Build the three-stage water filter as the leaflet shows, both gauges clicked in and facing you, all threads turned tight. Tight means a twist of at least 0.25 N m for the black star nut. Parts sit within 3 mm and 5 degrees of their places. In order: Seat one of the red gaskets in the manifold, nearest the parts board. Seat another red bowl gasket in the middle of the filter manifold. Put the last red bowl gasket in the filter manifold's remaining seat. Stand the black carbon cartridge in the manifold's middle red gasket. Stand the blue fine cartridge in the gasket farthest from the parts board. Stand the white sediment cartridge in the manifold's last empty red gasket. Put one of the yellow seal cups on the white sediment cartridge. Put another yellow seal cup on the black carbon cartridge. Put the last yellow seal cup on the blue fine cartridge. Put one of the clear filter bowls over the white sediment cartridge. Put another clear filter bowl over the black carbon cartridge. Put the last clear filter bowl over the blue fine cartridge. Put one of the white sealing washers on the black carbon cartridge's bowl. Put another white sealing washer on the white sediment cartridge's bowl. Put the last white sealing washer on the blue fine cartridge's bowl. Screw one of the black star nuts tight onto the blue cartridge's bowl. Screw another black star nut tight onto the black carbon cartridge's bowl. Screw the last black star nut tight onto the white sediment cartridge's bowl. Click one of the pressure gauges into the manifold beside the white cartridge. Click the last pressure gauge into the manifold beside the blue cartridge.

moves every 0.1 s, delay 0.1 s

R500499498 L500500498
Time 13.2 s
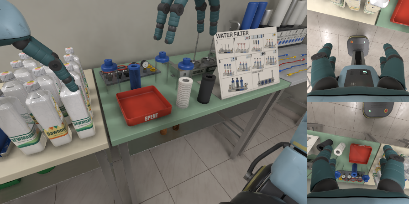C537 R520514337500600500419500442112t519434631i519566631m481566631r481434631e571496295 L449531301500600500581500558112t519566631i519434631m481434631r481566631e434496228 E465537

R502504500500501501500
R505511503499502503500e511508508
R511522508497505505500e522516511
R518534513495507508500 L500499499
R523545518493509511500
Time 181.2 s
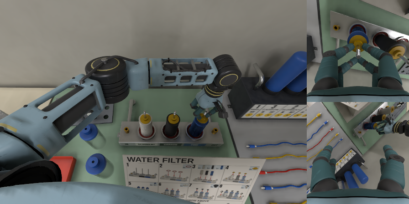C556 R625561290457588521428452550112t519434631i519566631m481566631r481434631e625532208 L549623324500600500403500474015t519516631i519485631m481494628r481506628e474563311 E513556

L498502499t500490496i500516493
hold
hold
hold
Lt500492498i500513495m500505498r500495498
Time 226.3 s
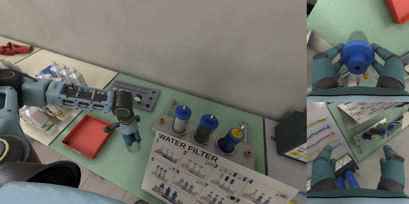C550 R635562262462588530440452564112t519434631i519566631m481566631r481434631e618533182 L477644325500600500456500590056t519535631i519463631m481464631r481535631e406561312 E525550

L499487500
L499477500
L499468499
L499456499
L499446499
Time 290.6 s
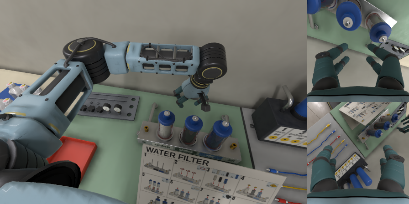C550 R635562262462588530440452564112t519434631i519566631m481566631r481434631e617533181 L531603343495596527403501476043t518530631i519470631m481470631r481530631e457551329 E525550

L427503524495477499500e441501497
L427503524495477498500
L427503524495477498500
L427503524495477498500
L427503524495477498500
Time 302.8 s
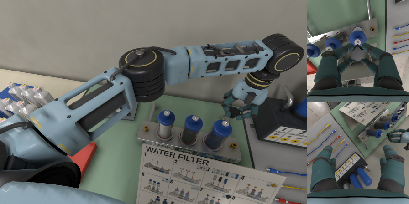C550 R634562262462588530440452564112t519434631i519566631m481566631r481434631e617533182 L571599326500600500589500455016t519516630i519484630m481484630r481515629e495549312 E525550

L498523499
L498517499
L498514499
hold
L498504499
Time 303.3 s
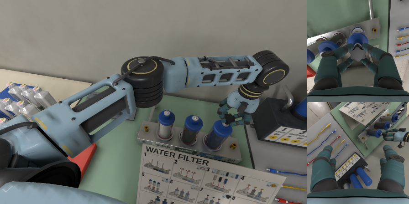C550 R634562262462588530440452564112t519434631i519566631m481566631r481434631e617533182 L571609326500600500589500455016t519516630i519484630m481484630r481515629e495554312 E525550

hold
hold
hold
L497500499500503500500
L497500500500521500500
L497500500500543500500e502498499
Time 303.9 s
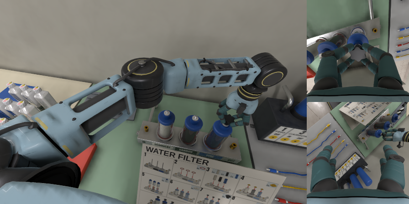C550 R634562262462588530440452564112t519434631i519566631m481566631r481434631e617533182 L571610326500600500588500453016t520516630i519484630m481484630r481515629e495554312 E525550

L498500500500559500500
L498500499500567500500
L498500499500569500500
L498500499500570500500e501497498
L498500499500570500500
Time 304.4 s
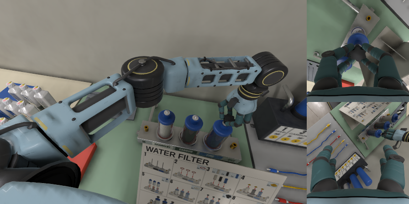C550 R634561262462588530440452564112t519434631i519566631m481566631r481434631e617533182 L571609326500600500526500403016t520516630i519484630m481484630r481515629e495553312 E525550

L497500499500570500500
L497500499500570500500
L497500499500570500500
L497500499500570500500
L497500499500570500500e503499498
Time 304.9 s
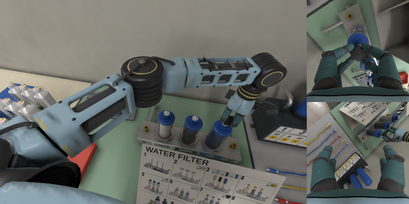C550 R634562262462588530440452564112t519434631i519566631m481566631r481434631e617533182 L571610326500600500434500425016t520516630i519484630m481484630r481515629e495554312 E525550

L497500499500570500500
L497500499500570500500
L497500499500570500500
L497500499500569500500e502499498
L497500499500569500500
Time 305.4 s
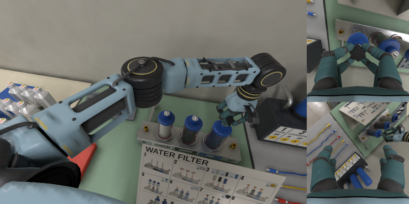C550 R634562262462588530440452564112t519434631i519566631m481566631r481434631e616533181 L571610326500600500401500513016t520516630i519484630m481484630r481515629e495554312 E525550

L497500499500569500500
L497500499501570500500
L497500499501570500500e502499498
L497500499501570500500
L497500499500570500500
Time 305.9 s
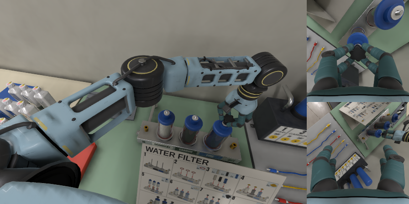C550 R634562262462588530440452564112t519434631i519566631m481566631r481434631e616533182 L571609326500600500455500589016t520516630i519484630m481484630r481515629e495553312 E525550

L497501499500570500500
L497501499500570500500e501498498
L497500499500569500500
L497500499500569500500
L497501500500569500500
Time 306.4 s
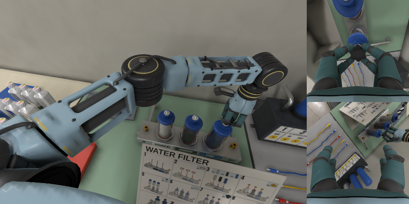C550 R634562262462588530440452564112t519434631i519566631m481566631r481434631e617533182 L571609326500600500549500587016t520516630i519484630m481484630r481515629e495552312 E525550

L497501500500566500500
L497500500500548500500
L497500500500527500500
hold
hold
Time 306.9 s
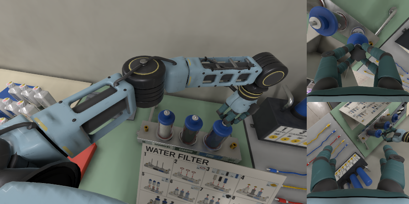C550 R634562262462588530440452564112t519434631i519566631m481566631r481434631e617533182 L571609326499600500594501535016t520516630i519484630m481484630r481515629e495553312 E525550

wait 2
Lt499491496i500514494m500514494r500487495
Lt499499499i500505498m500505498r500496499
Lt499507501i500494501m500494501r500507502
Lt499509501i500490501m500490501r500510501
Lt499509501i500489501m500489501r500511501
Lt499507501i500491501m500491501r500509501
